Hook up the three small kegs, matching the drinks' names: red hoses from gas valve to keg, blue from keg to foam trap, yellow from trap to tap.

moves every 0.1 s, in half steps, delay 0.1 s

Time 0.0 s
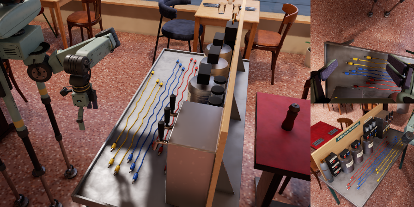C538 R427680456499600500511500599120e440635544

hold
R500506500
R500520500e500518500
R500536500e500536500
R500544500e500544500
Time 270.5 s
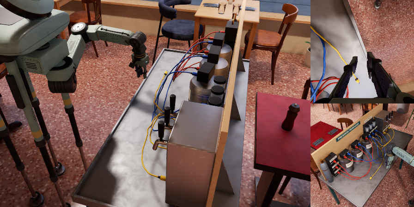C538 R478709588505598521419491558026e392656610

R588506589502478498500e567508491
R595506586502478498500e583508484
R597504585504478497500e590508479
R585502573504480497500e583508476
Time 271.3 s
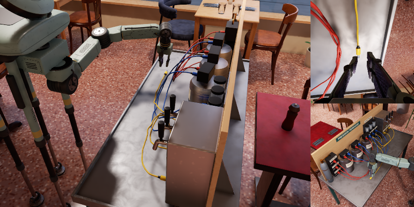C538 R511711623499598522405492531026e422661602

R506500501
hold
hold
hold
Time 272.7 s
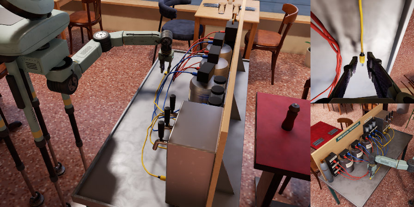C538 R511724620500597523406492533026e421667604

R500516500
hold
hold
R500500500500500498474
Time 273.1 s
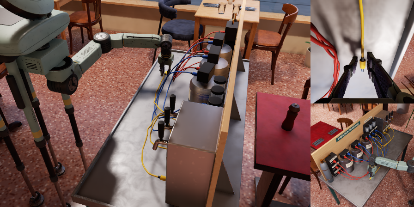C538 R511727620500597523406493533026e421668605

hold
hold
hold
hold
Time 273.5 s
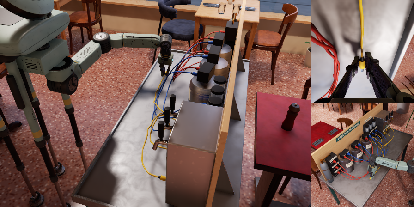C538 R511727620501597523406493533016e420668605

hold
hold
hold
hold
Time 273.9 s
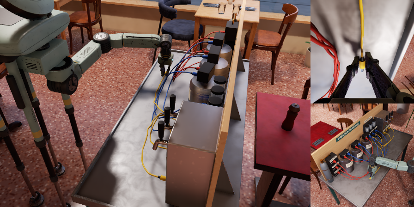C538 R511727620501597523406493533016e420668605

hold
R500496500
R500488500
R497472496500502500500
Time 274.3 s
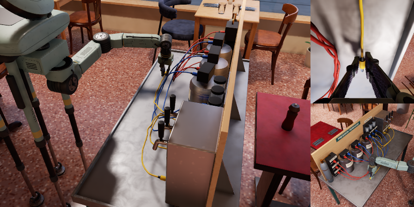C538 R511727620501597523406493533015e420668605

R494458487500504500500
R483442468497508496500
R473434450495512493500e457468511
R462430429494518491500e443464513
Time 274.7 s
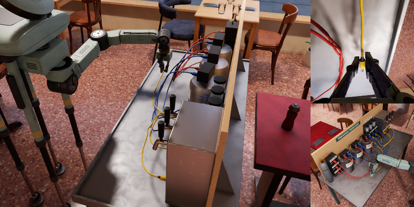C538 R509716615505598522407496538015e417664605

R453432411494524489500e437468512
R449438401492526487500e437480512
R453444398488526490500e447492511
R460452391488526490500e463496506
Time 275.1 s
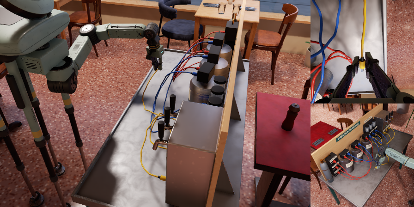C538 R499702595517597516416506553015e403658608

R467464384488528488500e474502504
R476476378488530488500e490508504
R483486371486530488500e509516503
R488492368484530488500e520518501
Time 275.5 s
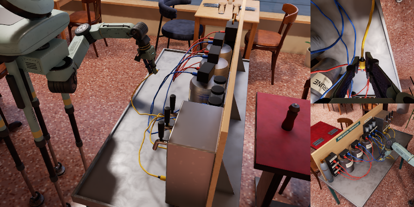C538 R492694570529596503430518569015e398657609

R488494364482532491500e530520499
R488494368482530491500e540520495
R488494366482530491500e546522494
R488492366482532491500e553518489
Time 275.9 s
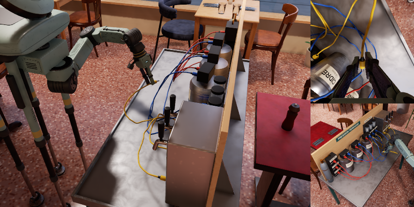C538 R489692540535593485449532580015e404661609

R486492367482532491500e560518484
R486492365481532493500e567516479
R486492367481530493500
R488492364481530495500
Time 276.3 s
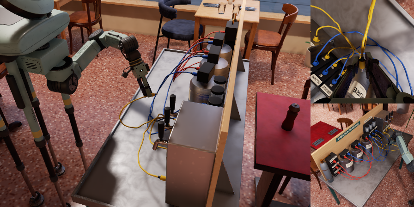C538 R486690508534587463473546584015e421664604

R488494366481530495500e581516460
R490496368481530497500e582518454
R493500371481530497500e582524446
R499510372482530499500e581528440
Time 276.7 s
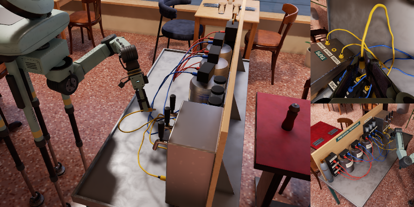C538 R484690479525580446494558581015e439668593

R508522375482528499500e578532432
R518534379482526501500e575546427
R525542380482524501500e570556421
R529546384484522501500e562554421
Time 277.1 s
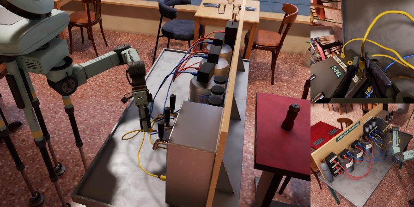C538 R486695455513573433507566574015e452674582

R533546391486520500500e553552416
R537540405488518502500e544544422
R540532424490514502500
R539518453
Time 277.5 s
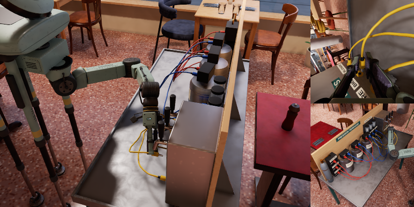C538 R494705431500566425518574565015e466686560

R534506474498502498500
R522502488
R513502496
hold
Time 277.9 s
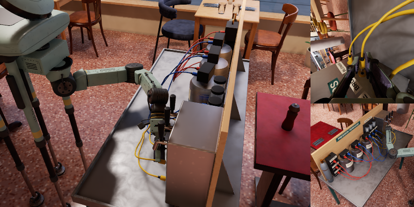C538 R499706427500565424519574564015e468688555

hold
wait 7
R502500500
hold
hold
